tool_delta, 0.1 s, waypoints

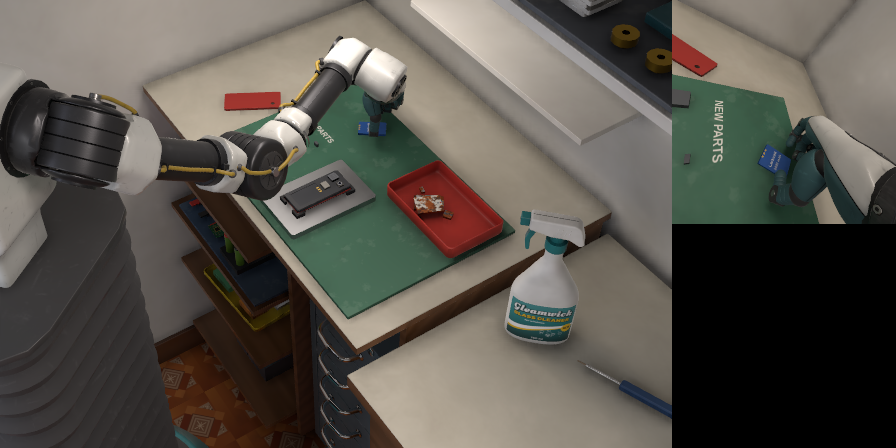R 63 1256 1446, 0 100 0, 7 0 100, 23, tips 16 20 106, 17 74 108, 6 43 74, -10 41 66, -22 39 60. Base. Camera 2172, -1 73 68, 100 1 0

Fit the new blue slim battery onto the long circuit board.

R500500505500500500501t500500500i500500500m500500501l500499499 B500500500
